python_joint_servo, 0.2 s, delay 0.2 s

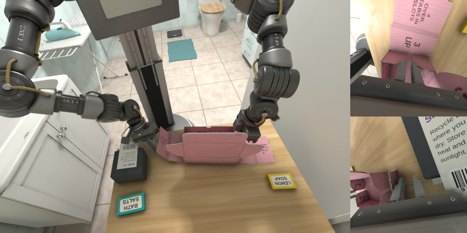R joints 67 24 -125 104 -16 -50 -7, 465 -108 41, 47 25 -85, -39 -80 -45, 24. L joints 71 18 -100 53 -65 5 10, 583 200 69, -8 -16 -98, 90 -43 0, 14. Torso joints 868. Base. Camera 835 -93 645, -63 15 -76, 36 92 -12
right.servo_j([1.166, 0.425, -2.185, 1.811, -0.271, -0.874, -0.126])
right.gripper.move(0.024)
left.servo_j([1.233, 0.315, -1.740, 0.931, -1.129, 0.079, 0.176])
left.gripper.move(0.014)
torso.move(0.868)
base.move(0.000, 0.000, 0.000)

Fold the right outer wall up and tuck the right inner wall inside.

right.servo_j([1.087, 0.446, -2.168, 1.831, 0.137, -0.959, -0.428])
right.gripper.move(0.059)
left.servo_j([1.223, 0.302, -1.750, 0.900, -1.119, 0.086, 0.162])
left.gripper.move(0.015)
